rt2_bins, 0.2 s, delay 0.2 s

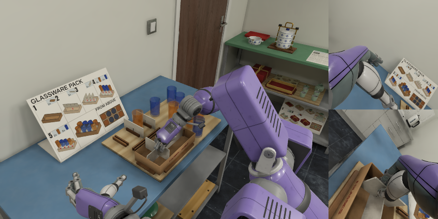R 517 -48 92, 34 -3 -94, 21 98 5, 0, tips 15 38 124, 24 52 126, 6 53 125, -11 44 55. L 484 338 317, 52 -79 -33, -84 -54 -5, 96, tips 15 12 123, 21 -106 124, 4 -106 125, -13 -107 122. Base. Camera 152 630 815, 39 -73 -56, -87 -49 3

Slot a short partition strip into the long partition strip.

0 128 128 123 128 129 128 255 128 128 128 128 128 128 128 128 128 128 128 128 128 128 128 128 128 128 0 128 128 128 128 128 128 128 128 128 128 128 128 128 128 128
